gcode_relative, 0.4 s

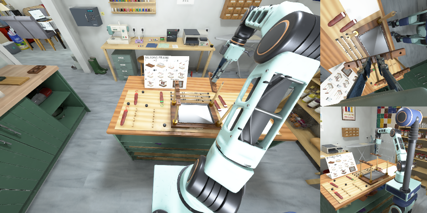R 549 -171 343, -7 19 -98, -98 18 11, 21. Base. Camera -2 137 717, 65 2 -76, 3 -100 0

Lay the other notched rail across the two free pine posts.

G91 G1 X-35.0 Y-89.4 Z-12.4 A-7.9 B-3.5 C8.7 S0.0
